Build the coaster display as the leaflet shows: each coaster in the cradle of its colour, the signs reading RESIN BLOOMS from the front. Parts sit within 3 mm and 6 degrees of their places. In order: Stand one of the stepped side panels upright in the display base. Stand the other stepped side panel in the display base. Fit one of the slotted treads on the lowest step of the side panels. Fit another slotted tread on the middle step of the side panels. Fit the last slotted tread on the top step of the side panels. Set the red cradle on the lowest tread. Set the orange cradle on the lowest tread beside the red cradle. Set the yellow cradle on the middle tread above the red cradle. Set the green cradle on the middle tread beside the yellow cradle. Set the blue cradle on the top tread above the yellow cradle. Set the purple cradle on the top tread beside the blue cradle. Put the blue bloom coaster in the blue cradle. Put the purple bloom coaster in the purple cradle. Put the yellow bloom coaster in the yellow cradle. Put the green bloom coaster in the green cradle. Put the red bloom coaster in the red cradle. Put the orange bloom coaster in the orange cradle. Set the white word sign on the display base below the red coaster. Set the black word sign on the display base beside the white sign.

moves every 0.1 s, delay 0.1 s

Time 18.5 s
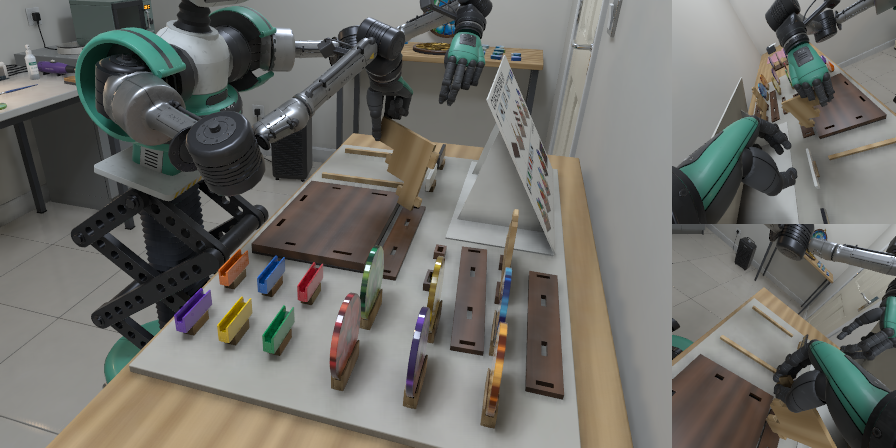C528 R525585509497600501533500594000t515537623i524552625m506553624r490543556l478542551e463570435 L562574538480598493512510599028t515474624i524431625m506431625r490460565l479461559e518562608

L489497451498518494500
L486497452499518493500e502487457
L483498452499518494500e498487458
L478499454499518494500e497489460
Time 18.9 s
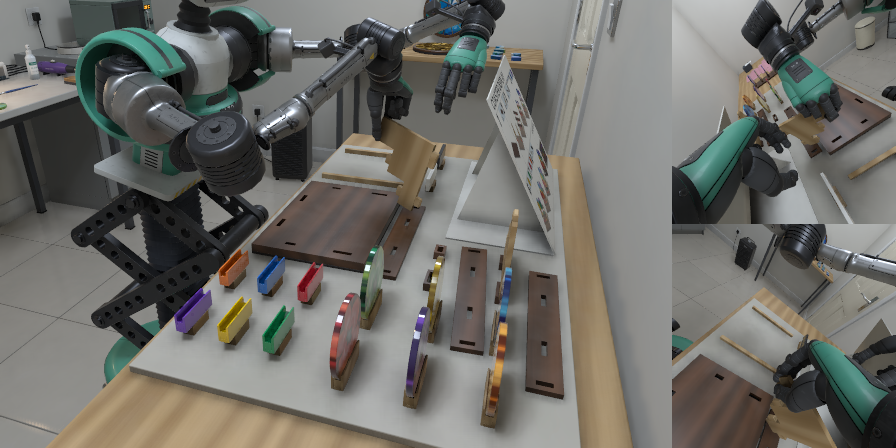C528 R525585509497600501533500594000t515537623i524552625m506553624r490543556l478542551e463570435 L558573517486599495538510592034t515478624i524429625m506429625r490460566l479461559e520558589

L475501457499517495500
L477502464499512496500
L482504472499507497500
L490506484499503499500
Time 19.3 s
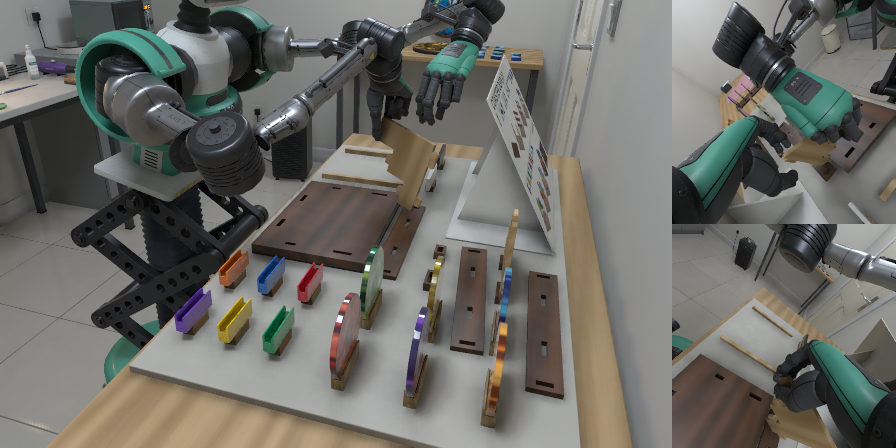C528 R525585509497600501533500594000t515537623i524552625m506553624r490543556l478542551e463570435 L548573497493600497561507579034t515478624i524428625m506429625r490460566l479461559e518555574

L496507494
L500506500
L501503501
hold
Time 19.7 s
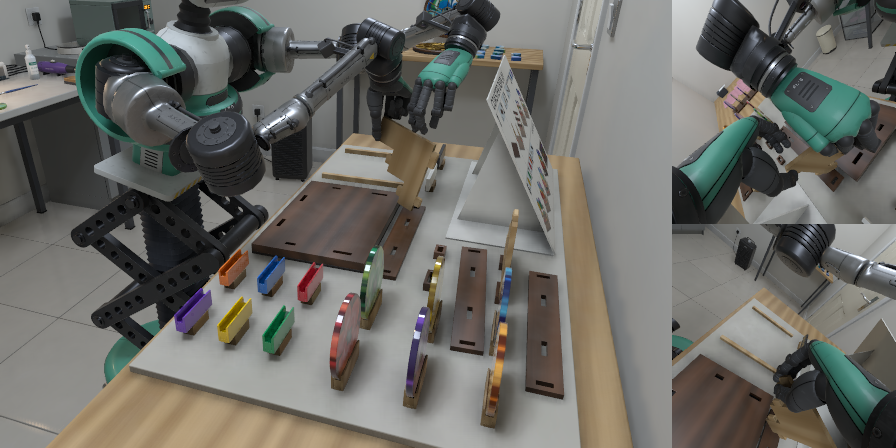C528 R525585509497600501533500594000t515537623i524552625m506553624r490543556l478542551e463570435 L545575493494600496564506577034t515478624i524428625m506429625r490460566l479461559e518556572

L500500500
hold
hold
Rt498516494i497491496m500495498
hold
